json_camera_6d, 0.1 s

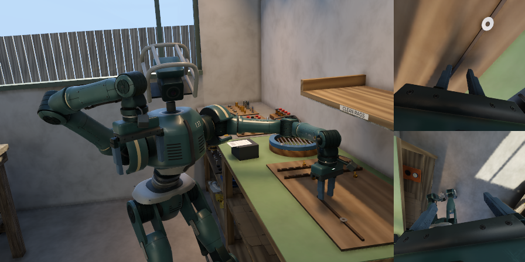R -148 85 837, 7 96 28, -80 22 -56, 110. L 462 227 1135, 6 96 28, -89 18 -42, 36. Base. Camera 623, -7 -96 -28
{"right": {"position": [-0.148, 0.085, 0.837], "rotation": [0.597, 0.188, -0.780, -0.799, 0.219, -0.559], "gripper": 0.110}, "left": {"position": [0.462, 0.227, 1.135], "rotation": [0.457, 0.225, -0.861, -0.887, 0.181, -0.424], "gripper": 0.036}, "base": [0.000, 0.000, 0.000]}

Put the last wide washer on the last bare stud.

{"right": {"position": [-0.148, 0.085, 0.837], "rotation": [0.597, 0.189, -0.779, -0.799, 0.220, -0.559], "gripper": 0.110}, "left": {"position": [0.471, 0.242, 1.082], "rotation": [0.455, 0.217, -0.864, -0.888, 0.182, -0.422], "gripper": 0.036}, "base": [0.000, 0.000, 0.000]}
